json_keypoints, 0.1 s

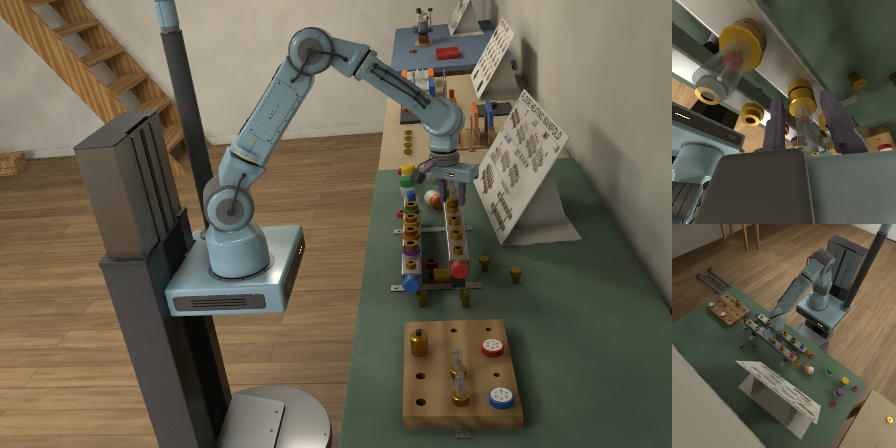R 574 49 957, -1 1 -100, 86 -50 -1, 36. Base. Camera 538 -1337 1591, -15 89 -44, 99 11 -11
{"arm": {"points": [575.4, 48.2, 1077.3, 550.0, 63.1, 957.6, 598.8, 34.7, 957.0]}, "base": [0.0, 0.0, 0.000]}

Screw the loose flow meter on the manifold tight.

{"arm": {"points": [572.9, 41.0, 1077.9, 544.1, 43.1, 958.1, 600.4, 39.6, 957.7]}}
